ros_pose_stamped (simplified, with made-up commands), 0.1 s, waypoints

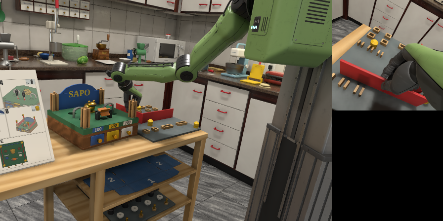R 389 -569 859, 9 -15 -98, -85 -53 0, 0, tips 15 40 124, 24 55 126, 7 56 125, -10 36 64. Base. Camera 526 646 1225, -25 -93 -28, -97 22 12
pose: {position: {x: 0.3889, y: -0.5688, z: 0.8595}, orientation: {x: 0.871, y: -0.484, z: 0.078, w: 0.042}}
gripper: {position: 0.0002}
thumb: {thumb_x: 0.0146, thumb_y: 0.0403, thumb_z: 0.1245}
index: {index_x: 0.0237, index_y: 0.0553, index_z: 0.1255}
middle: {middle_x: 0.0069, middle_y: 0.0558, middle_z: 0.1251}
ring: {ring_x: -0.0098, ring_y: 0.0358, ring_z: 0.0635}
base: {forward: 0.0000, left: 0.0000, turn_left: 0.000}

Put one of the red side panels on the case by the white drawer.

pose: {position: {x: 0.3887, y: -0.5694, z: 0.8888}, orientation: {x: 0.871, y: -0.484, z: 0.078, w: 0.044}}
gripper: {position: 0.0000}
thumb: {thumb_x: 0.0169, thumb_y: 0.0602, thumb_z: 0.1162}
index: {index_x: 0.0215, index_y: 0.0453, index_z: 0.1216}
middle: {middle_x: 0.0052, middle_y: 0.0462, middle_z: 0.1204}
ring: {ring_x: -0.0098, ring_y: 0.0357, ring_z: 0.0636}
base: {forward: 0.0001, left: 0.0000, turn_left: -0.001}
